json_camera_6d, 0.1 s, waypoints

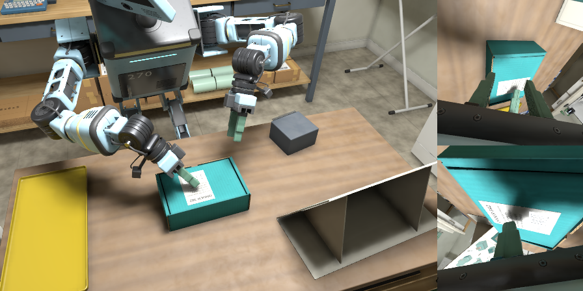R -67 101 942, 67 64 37, -28 -23 93, 0. L 45 -30 987, -18 96 22, 26 26 -93, 50. Base. Camera 815, 1 -73 -68
{"right": {"position": [-0.067, 0.101, 0.942], "rotation": [-0.683, 0.730, -0.024, -0.282, -0.233, 0.931], "gripper": 0.000}, "left": {"position": [0.045, -0.030, 0.987], "rotation": [0.948, 0.107, 0.301, 0.265, 0.263, -0.928], "gripper": 0.050}, "base": [0.000, 0.000, 0.000]}

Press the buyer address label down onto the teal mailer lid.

{"right": {"position": [-0.068, 0.104, 0.949], "rotation": [-0.684, 0.729, -0.027, -0.294, -0.241, 0.925], "gripper": 0.000}, "left": {"position": [0.130, -0.063, 0.985], "rotation": [0.938, -0.036, 0.345, 0.315, 0.505, -0.803], "gripper": 0.050}, "base": [0.000, 0.000, 0.000]}
